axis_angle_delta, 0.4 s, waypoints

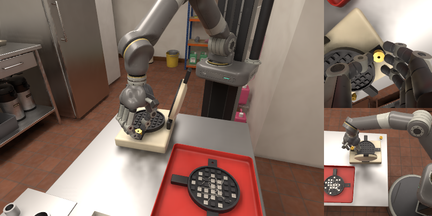R 711 -27 87, 6 -1 -100, 96 -26 6, 22, tips 0 -22 175, 30 18 177, 0 24 178, -30 18 177. Base. Camera 1097 369 497, -69 -51 -51, -60 80 0

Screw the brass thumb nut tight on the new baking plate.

position: 0.2 0.3 -0.1; rotation: 0.00 0.00 -1.00 49.0; gripper: 0.7; thumb: 0.0 0.4 -0.2; index: 0.0 -0.1 0.0; middle: 0.0 -0.6 -0.2; ring: 0.0 0.0 0.0
base: 0.0 0.0 0.0
